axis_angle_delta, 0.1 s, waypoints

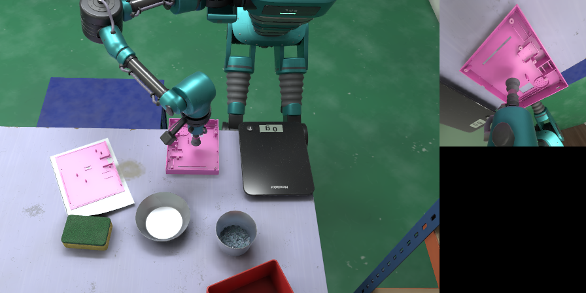R 410 -233 781, 0 0 -100, -46 -89 0, 40. Camera 1061 -220 1672, -58 4 -81, 1 100 4

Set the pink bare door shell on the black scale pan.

position: 0.0 0.0 -2.1; rotation: -0.89 0.46 0.00 0.4
